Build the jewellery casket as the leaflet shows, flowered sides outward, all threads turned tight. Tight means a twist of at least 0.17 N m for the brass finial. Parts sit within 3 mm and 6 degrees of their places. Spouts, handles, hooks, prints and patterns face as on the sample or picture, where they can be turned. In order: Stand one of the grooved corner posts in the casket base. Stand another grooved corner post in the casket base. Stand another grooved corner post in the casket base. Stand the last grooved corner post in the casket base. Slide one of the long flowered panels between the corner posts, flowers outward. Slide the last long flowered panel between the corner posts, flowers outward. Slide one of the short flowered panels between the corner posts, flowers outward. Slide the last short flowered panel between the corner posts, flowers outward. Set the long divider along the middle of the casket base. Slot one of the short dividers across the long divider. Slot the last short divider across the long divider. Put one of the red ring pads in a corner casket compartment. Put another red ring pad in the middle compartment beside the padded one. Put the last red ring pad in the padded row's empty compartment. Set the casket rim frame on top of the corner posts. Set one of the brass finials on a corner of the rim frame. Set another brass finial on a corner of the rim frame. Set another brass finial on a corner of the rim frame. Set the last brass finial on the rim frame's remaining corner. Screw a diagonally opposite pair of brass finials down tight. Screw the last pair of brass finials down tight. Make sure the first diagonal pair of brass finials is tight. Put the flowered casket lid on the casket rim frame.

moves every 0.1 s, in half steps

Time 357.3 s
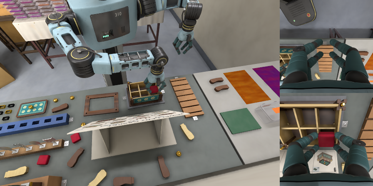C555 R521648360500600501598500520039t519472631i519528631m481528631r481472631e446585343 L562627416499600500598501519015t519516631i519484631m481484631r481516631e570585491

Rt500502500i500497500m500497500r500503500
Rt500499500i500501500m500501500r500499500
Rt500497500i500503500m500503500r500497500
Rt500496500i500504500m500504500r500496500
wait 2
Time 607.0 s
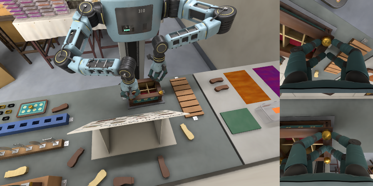C555 R487649350499600509402501482017t518484629i519517630m481505626r481495626e415605368 L527648378506599492578501562024t519520630i519480630m481491627r481509626e595576404

Ri496458469 Lt500502500
Ri496458469 Lm500491502r500508502
Ri496458469 L501500502500492500500t500501501i500498501m500489504r500511504
Ri496458469 L503500505500456500500t500501501m500489504r500511504
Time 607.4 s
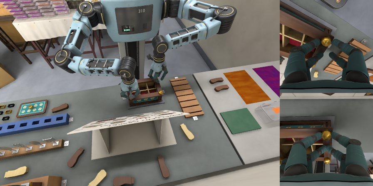C555 R487649350499600509402501482017t518484629i519517630m481505626r481495626e415605368 L527648378506599492577500564028t519522630i519478631m481483629r481517629e595576404

Ri496458469 L507500510500414500500t500501501r500508503
Ri496458469 L510500515500384500500m500496501
Ri496458469 L509498518500372500500t500501500m500497500r500503501e500504500
Ri496458469 L504498521500368500500m500498500e496502497
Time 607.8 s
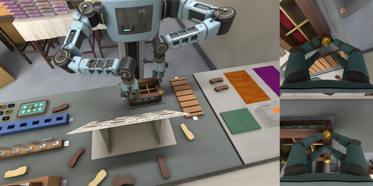C555 R488649350499600509402501482017t518484629i519517631m481505626r481495626e415606368 L529648380509600497521501598030t519523631i519477631m481477631r481523631e595577404

Ri496458469 L499498521500368500500e496502497
Ri496458469 L495500521500368500500
Ri496458469 L493500521500368500500
Ri496458469 L489500519500366500500
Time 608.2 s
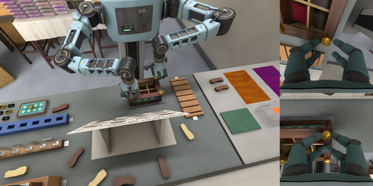C555 R487649350499600509402501482017t518484629i519517630m481505626r481495626e415606368 L528648384508600505446500584030t519523631i519477631m481477631r481523631e595578404

Ri496458469 L488500515500374500500t500496500i500505500m500504500r500495500
Ri495457468 L489500510500410500500
Ri495457468 Lt500496500i500505500m500504500r500495500
Ri495457468 Lt500496500i500504500m500504500r500496500
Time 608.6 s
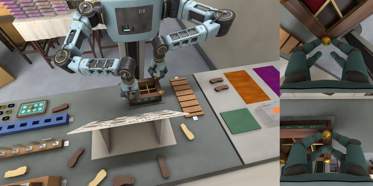C555 R487649350499600509402501482017t518484629i519517630m481505626r481495626e415606368 L527648385505600508413500549023t519520631i519481631m481481631r481518631e595579404

R499504503i495458468 L499502503t500499500i500504499r500497499
Ri495457468 Lt500496499i500509497m500507498r500493498
Ri495457468 L499504503t499493497i500514495m500510496r500489495
Ri495457468 L499506503m500510496r500490496
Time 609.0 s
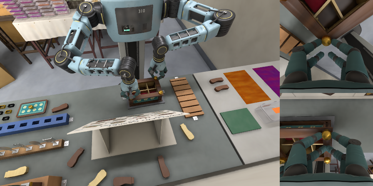C555 R488649350499600509402501482017t518484629i519517631m481505626r481495626e415606368 L527649385505600508413500548020t519518630i519482631m481488629r481510628e595579404

Ri495457468 L499506503500502500500t500491497i500515495m500508497r500492497
Ri495457468 Lt500492498
Ri495457468
Ri495457468
Ri495457468
Ri495457468
Ri495457468
Ri495457468 Lt500485494i500525488m500512494r500488494
Ri495457468 L501506502t500476488i500538477m500524484r500476484
Ri495457468 Lt500472485i500542471m500528479r500472479
Ri495457468 Li500543471r500472479
Ri495457468
Ri495457468
Ri495457467 L501504502502504499500
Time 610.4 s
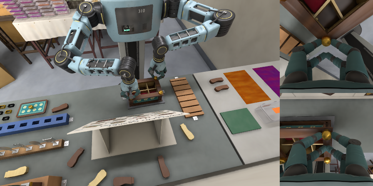C555 R487649350499600509402501482017t518484629i519517631m481505626r481495626e416606368 L527649385505600508413500549018t519517630i519483631m481494626r481504626e595580404

Ri495457467 L501504502502506499500
Ri495457467 L503504501500514500500
Ri495457467 L504504498500526500500
Ri495457467 L505504497500538500500e500494500
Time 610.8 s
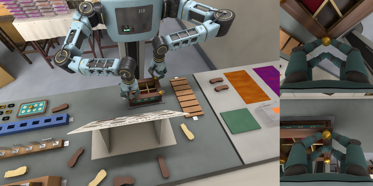C555 R488649350499600509402501482017t518484629i519517630m481505626r481495626e416606368 L527649385506600507416501555017t519516630i519483631m481494626r481504626e595580404

Rt501524489i495457467 L506504495502550499500
Ri495457467 L505504493502558499500
Ri495457467 L504504491502562499500
Ri495457467 L504504494502552499500
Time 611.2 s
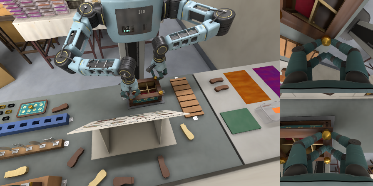C555 R487649350499600509402501482017t518484629i519517630m481505626r481495626e416606367 L528649384508600506437500577017t520516630i519483631m481494626r481504626e595579404

Ri495457467 L503504496500534500500
Ri495457467
Ri495457467
Ri495457467
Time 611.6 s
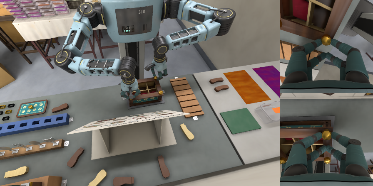C555 R488649350499600509402501482017t518484629i519517631m481505626r481495626e416606367 L529649384508600504448501585017t519516629i519483631m481494626r481504626e595579404

Ri495457467
Ri495457467 Lt499479491i500534481m500522486r500479486
Rt501524490i495457467 L495500498500500500500t500493497i500513495m500508496r500492496
Ri495457467 L495496498500496500500t500501500i500499500m500499500r500501500
Ri495457467 Lt500503500i500497500m500497500r500503500
Ri495457467 L495496498t500504500i500496500m500496500r500504500
